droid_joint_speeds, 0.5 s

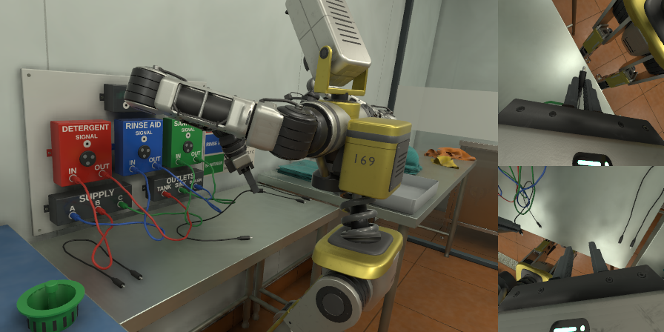R joints 146 96 -119 129 115 -95 17, 298 -307 278, 13 34 -93, 41 -87 -26, 30. L joints 104 30 -111 123 -61 53 122, 257 9 160, -35 -35 -87, -70 71 -1, 11. Torso joints 377. Base. Camera -264 831 460, 54 -81 -24, -82 -57 8

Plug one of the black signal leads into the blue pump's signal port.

[0.00, 0.00, 0.00, 0.00, 0.00, 0.00, 0.00, 0.73, 0.14, 0.05, 0.43, -0.50, 0.52, 1.07, -0.96, 1.00, 0.000, 0.000, 0.000, 0.000]
